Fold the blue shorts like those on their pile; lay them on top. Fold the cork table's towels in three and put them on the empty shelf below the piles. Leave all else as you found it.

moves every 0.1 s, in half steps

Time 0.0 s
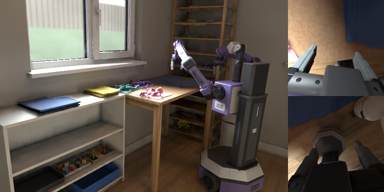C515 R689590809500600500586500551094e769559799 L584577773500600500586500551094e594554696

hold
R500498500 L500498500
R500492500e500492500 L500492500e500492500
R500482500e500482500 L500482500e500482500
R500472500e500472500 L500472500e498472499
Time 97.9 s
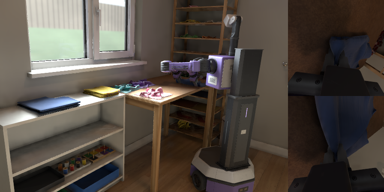C515 R637616797540577550548436560013e692552795 L603616827540576551548435559014e554565721

R502500501500500500494 L501502503500500500493
R501502503500500500494 L501504503497500501493
R502502501500500500494 L501504503499500502493
R502502501
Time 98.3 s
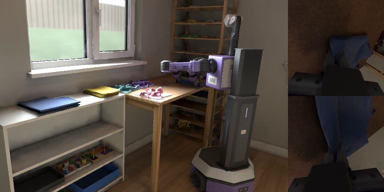C515 R637616797540576551548436560011e692551795 L603616828540577550548436560013e554564721

L502504501500500500500
hold
L499504502
hold
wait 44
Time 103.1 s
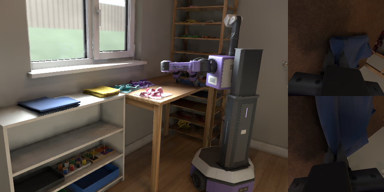C515 R637616797540576551548436560011e692551795 L603616828540576550548436560013e554564721

R503490503497500501500 L503490503497500501500
R504478506497500503500 L504478506495500502500
R506468507494500504500 L506468507494500504500
R507468505494500504500 L506466507495500507500
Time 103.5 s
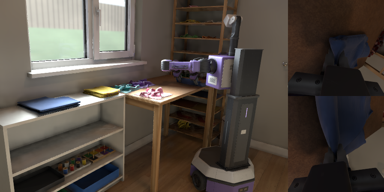C515 R638612798538579549549438562011e693549796 L604612828539579548549438561013e555562723

R507466505494500504500e517466505 L504464506495500507500
R507464505494500504500 L504462506496500505500
R512452512493498506500 L509452510494498504500
R520440520493496506500 L513440515493494506500e513474525
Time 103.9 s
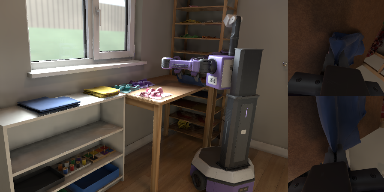C515 R639604799535582545550442565010e697543798 L605604830536581545550442564013e556558726

R524432524492494508500e550468520 L517430516490492507500
R526430525490494507500e551472518 L519428517490492507500
R527430523491494505500e551472514 L517428516490494507500
R524428524491494505500 L517428516492494508500
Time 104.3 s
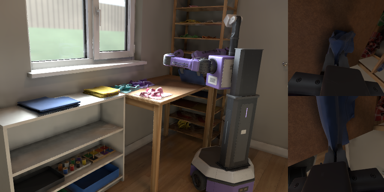C515 R644591804530586542550448570010e707537802 L608591833531586542550448570013e560552732

R525430522493494506500e547458503 L517428516492494508500
R525430522493492506500e548456500 L516430514493492506500
R524434519494488504500e544464500 L512432503494486504500
R521438518495482502500e540478503 L508438492497482503500
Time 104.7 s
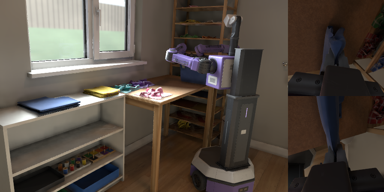C515 R648578808524589540546453575010e716530802 L611578835525588539547453575013e565544737

R520440515498480499500e534484502 L505440485499478502500
R520442515500478500500e536478498 L504442482500478500500
R520442515500478500500e537472495 L504440482498478499500
R520440515497478501500 L503440484497478501500
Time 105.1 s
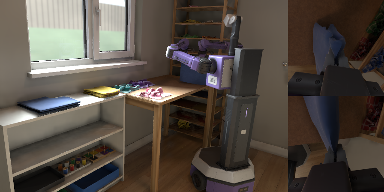C515 R652568811518589542535454582010e723526802 L612567832519589542536454581013e566537735

R520440515498478499500 L503440484497478501500
R520442515498478499500 L503442484499476502500
R520442515500478500500e535480491 L504442482500478500500
R518442514499478502500 L505442483498478499500
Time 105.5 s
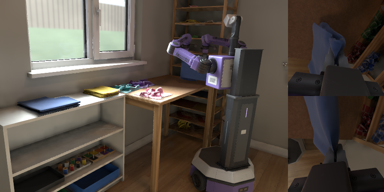C515 R655557814512589543523455586010e730523801 L612557829512589543524455586013e568529733

R518442513499478502500 L505440483498478499500
R518444513498480499500 L505444485497478501500
R513462510498486499500 L500462489
R507482505 L500482496500494500500
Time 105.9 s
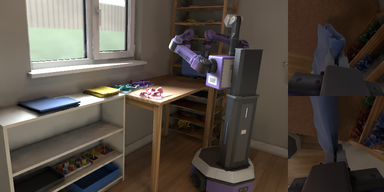C515 R658548816507590543514456589010e735521800 L614548826507590543514456589013e571522732

hold
hold
L498500499
hold
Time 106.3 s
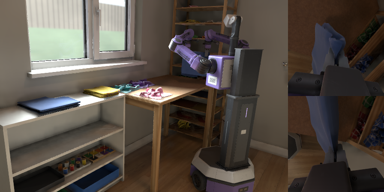C515 R658548817506590543513456589010e735521800 L613548826507590543514456589013e571521731

hold
hold
hold
hold
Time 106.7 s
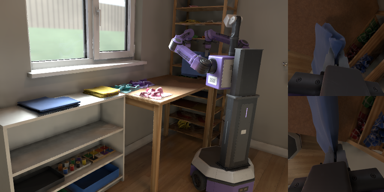C515 R658548817506590543513456589010e735521800 L613548826507590543514456589013e571521731

R501500498
hold
hold
hold
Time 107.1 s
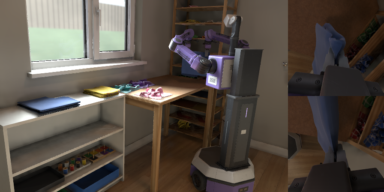C515 R658548816506590543513456589010e735521800 L613548826507590543514456589013e571521731

hold
hold
hold
hold
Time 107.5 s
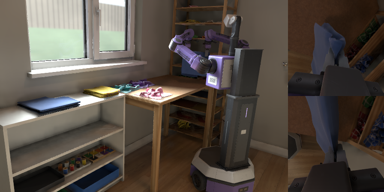C515 R658548816506590543513456589010e735521800 L613548826507590543514456589013e571521731

hold
hold
hold
hold
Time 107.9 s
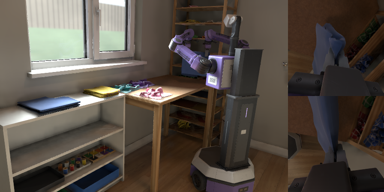C515 R658548817506590543513456589010e735521800 L613548826507590543514456589013e571521731

hold
hold
hold
hold
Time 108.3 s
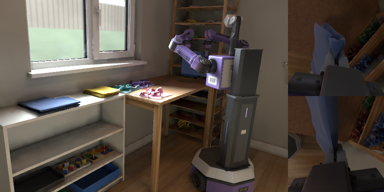C515 R658548816506590543513456589010e735521800 L613548826507590543514456589013e571521731

hold
hold
hold
hold
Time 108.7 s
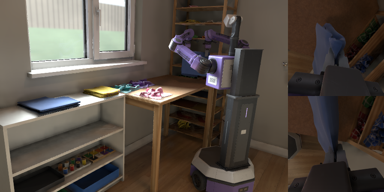C515 R658548817506590543513456589010e735521800 L613548826507590543514456589013e571521731

hold
hold
hold
hold
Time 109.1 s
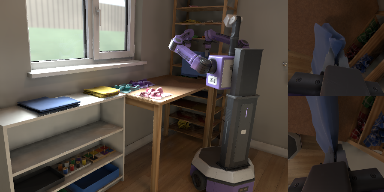C515 R658548816506590543513456589010e735521800 L613548826507590543514456589013e571521731

hold
hold
B500500502
B500500507
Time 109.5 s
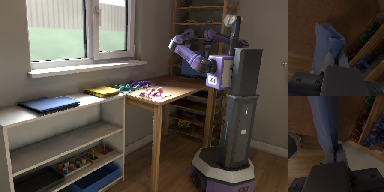C515 R658548816506590543513456589010e735521800 L613548826507590543513456589013e571521731

B500500514
B500500520
B500500525
R499500497 L496502498 B500500530
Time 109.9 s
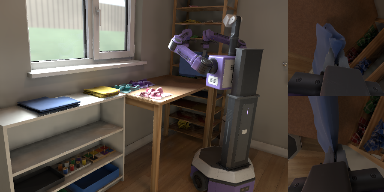C515 R650548815504590543508456590010e729521803 L605548821504590544508456590013e570521725

L496502498500498500500 B500500535
B500500540
B500500546
B500500551
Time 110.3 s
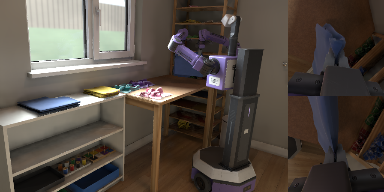C515 R636548809498590543497456590009e717521807 L591548810498590544496456590013e567521712

R499500497 L496500498 B500500555
B500500559
B500500564
B500500568
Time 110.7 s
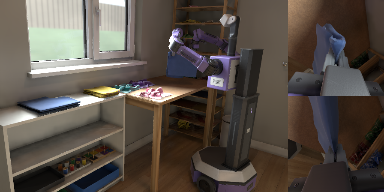C515 R617548799491590542481456588009e698520811 L572548792490590543480456588012e567521691

B500500571
B500500574
R501500498 B500500577
B500500580
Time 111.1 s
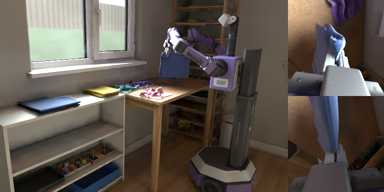C515 R597548781482590539462456581009e673520811 L555548765481590540461456581012e571521666

L499500497 B500500582
B500500585
L499500497 B500500586
B500500588
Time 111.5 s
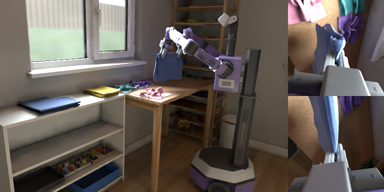C515 R579548757472590534443456569009e646520805 L542548730472590534442456569012e583521639

B500500588
R503500499500498500500 B500500589
B500500589
B500500589
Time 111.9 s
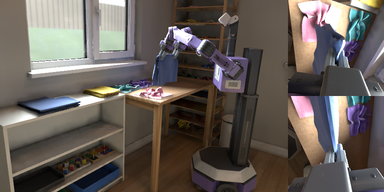C515 R568548728464590525426457552009e620521791 L539548692464590525426456552012e602521615

B500500588
B500500587
R502500501 B500500586
B500500585
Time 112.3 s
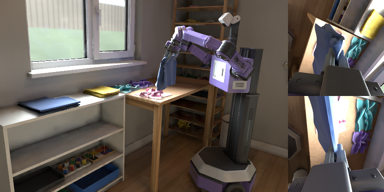C515 R564548697459590515416457531009e598521772 L546548656459590516416456531012e626521596

B500500583
B500500580
B500500576
B500500573
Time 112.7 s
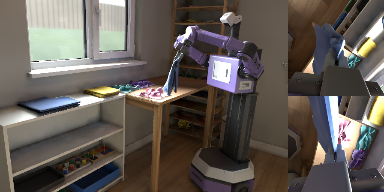C515 R568548669457590505411457511009e584521749 L559548625457590506411456511012e652521585

B500500570
B500500567
B500500563
B500500559
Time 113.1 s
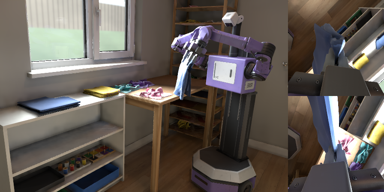C515 R576548647457590497410457493009e576521728 L576548602456590497410456494012e675521581

L498500499 B500500554
B500500549
B500500544
R498500504 L500500500 B500500539
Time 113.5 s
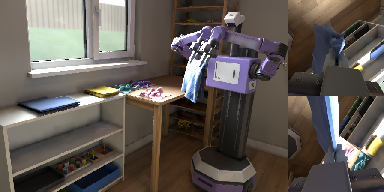C515 R584548632458590491412457481009e573521712 L591548587457590491412456481012e692521581

L500500500 B500500534
B500500528
B500500523
B500500517
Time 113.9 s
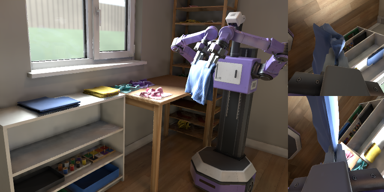C515 R590548625458590487414457474009e572521702 L600548580458590488414456474012e703521582

R498502504499502502500 L497500501 B500500512
B500500506
B502500502
R501500503 B507500500
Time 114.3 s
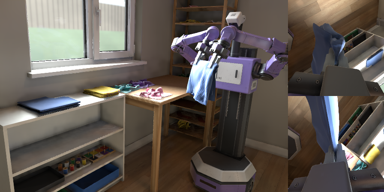C515 R591548623458590487414456473009e571521700 L601547579458590487414456473012e705521583

L499502497500502500500 B514500500
B522500500
B530500500
B537500500
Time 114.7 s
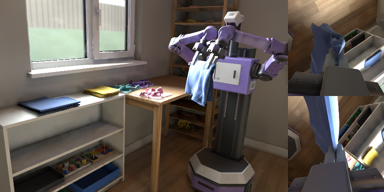C515 R584548616458590486414456473009e566521693 L594548572458590487414456474012e699521576

B543500500
B548500500
B554500501
L500502496 B559500501
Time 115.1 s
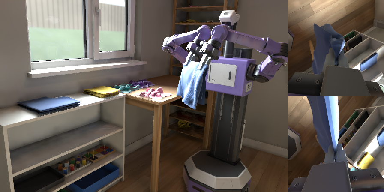C515 R570548600458590486414456473009e552521679 L580547556458590487414456473012e686521562

B563500501
B567500501
B570500501
B572500501
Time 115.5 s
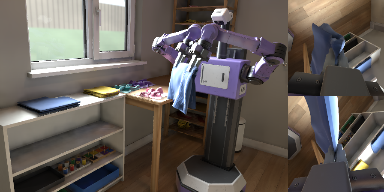C515 R550548579458590486414456473009e533521658 L561548534458590487414456473012e667521541

B573500501
B575500501
B575500501
B574500501
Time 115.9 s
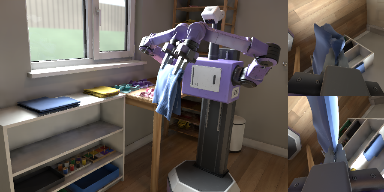C515 R529548555458590486414456473009e512521634 L540548511458590487414456473012e646521518

B571500501
B569500501
B566500501
B563500501
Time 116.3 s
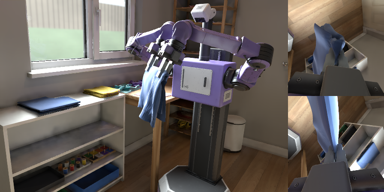C515 R510548533458590486414456473009e492521612 L521548489458590487414456473012e627521496

B558500501
B553500500
B548500500
R503498503500500500500 B542500500
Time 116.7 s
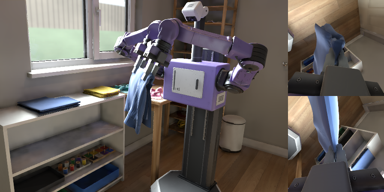C515 R495548517458590486414456472009e477521595 L506548473458590487414456473012e611521479

B535500501
B528500501
B521500500
B514500500
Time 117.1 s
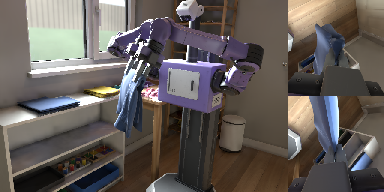C515 R488548508459590486414456472009e468521585 L499548464458590487414456472012e603521470

B507500500
B503500496
B503500489
B506500478
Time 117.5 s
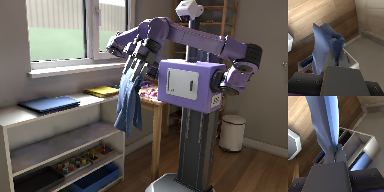C515 R486548509458590487414456474009e467521585 L496547465458590487414456474012e600521468

R497502503 L496502498 B510500469
B514499459
B516499451
L497502501 B518499444
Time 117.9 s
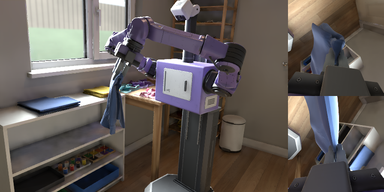C515 R472548517457590492411456485009e464521594 L477548472457590493411456485012e583521463

R500500504 B521499439
B523499432
B525498426
B526498421
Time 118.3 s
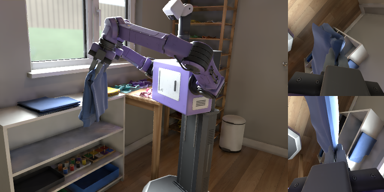C515 R453548535456590502410456503009e461521611 L448548489456590502410456504012e552521458

B527498419
R500500504 B527498418
B528498417
L500500500 B528498418
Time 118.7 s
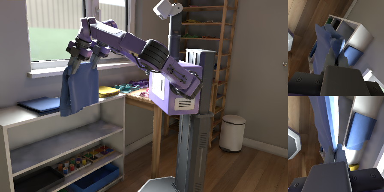C515 R436548559458590512414456525009e462521631 L421548516458590512414456525012e514521461

Le495508496 B527498419
B526498421
B524498425
B523498431
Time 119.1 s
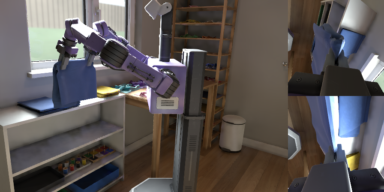C515 R426548586462590521421456544009e468520650 L401548548462590522421457544012e478522472

B521498437
R503500499 B519498444
L500498496 B516499452
B514499460
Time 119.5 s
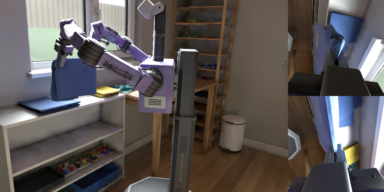C515 R422548605466590527429456556009e475520663 L392548571466590527429457556012e454522486

B511499468
L500500496 B508499476
R501500498 L500500496 B504499487
R502500496 L501500494 B504499495
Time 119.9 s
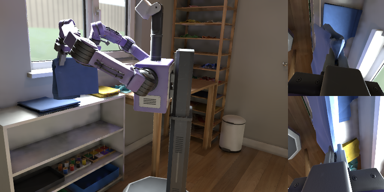C515 R422548612467590529433456560009e478521668 L389548580468590529433457560012e445522493

B512499499
B527499500
B542499503
B552500506
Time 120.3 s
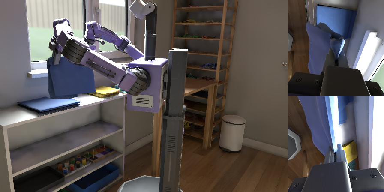C515 R411548615467590529434456560009e469520670 L378547584468590530434456561012e435522495

B556500506
L497500497 B555500505
B548500504
R506496501 B536500504
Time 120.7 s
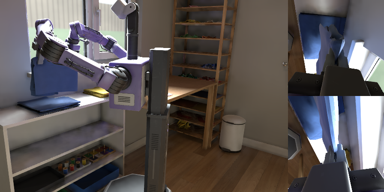C515 R388548620468590529433456560009e446520675 L355548588468590530433457560012e413522500

B520500504
hold
hold
hold
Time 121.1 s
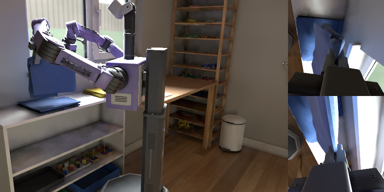C515 R385548618467590529433456559009e440520675 L353547586467590529433456559012e409522500

hold
hold
hold
hold
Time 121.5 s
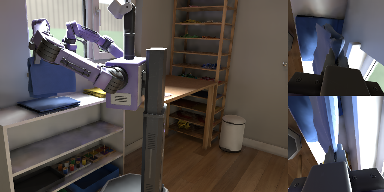C515 R385548619467590529433456560009e441520675 L352548587468590529433456560012e409522500

hold
hold
hold
L500500500500500500500
